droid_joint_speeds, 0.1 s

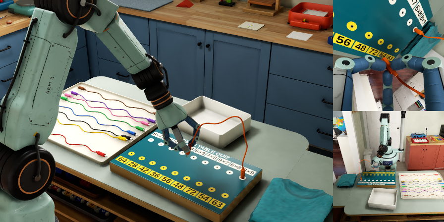R joints 6 15 120 -49 40 117, 403 -168 947, 6 -51 -86, 10 -85 51, 11, tips 0 -13 130, 13 6 130, -12 5 130. Torso joints 249. Base. Camera -496 -724 1669, 71 50 -49, 57 -82 -2

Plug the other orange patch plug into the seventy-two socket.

[-0.01, 0.36, 0.17, -1.12, 0.07, 1.14, 1.00, 0.000, 0.000, 0.000, 0.000, 0.000, 0.000, 0.000, 0.000, 0.000, 0.000, 0.000, 0.000, 0.00]
